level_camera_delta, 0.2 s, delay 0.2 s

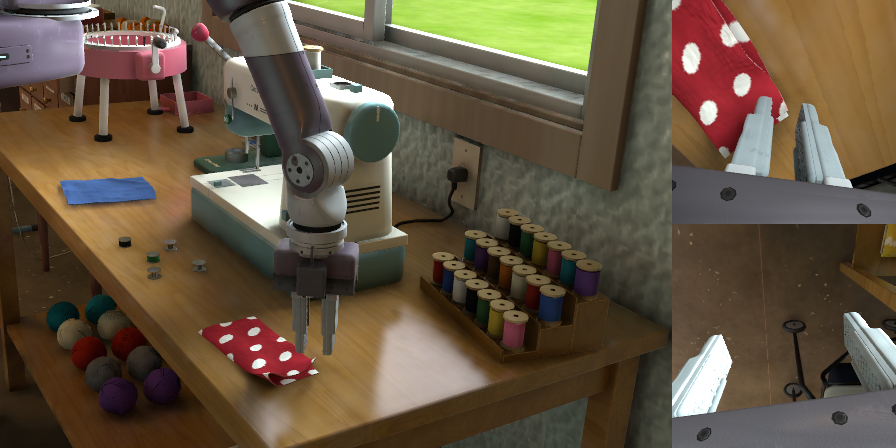R -368 290 776, 0 100 0, 75 0 66, 94. L -5 511 976, 2 100 0, 99 -2 -13, 22. Camera 1299, 1 35 94, 100 -4 0

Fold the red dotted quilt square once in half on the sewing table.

R500500500 L501520499500500496491
